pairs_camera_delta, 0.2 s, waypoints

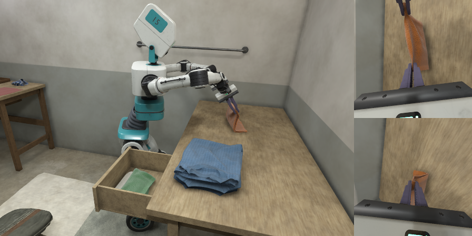R 376 -45 1420, 52 73 44, -85 49 19, 11. L 375 -124 1610, 50 86 1, -85 49 19, 5. Base. Camera 1432, 3 -92 -38

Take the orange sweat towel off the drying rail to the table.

R: position x=-33 y=+23 z=+10 rotation rx=+0.0 ry=+0.2 rz=-0.5 grip=-5 | L: position x=-33 y=+23 z=+8 rotation rx=+0.0 ry=+0.8 rz=-0.7 grip=-5 | base forward=+0 left=+0 turn_left=+0.0
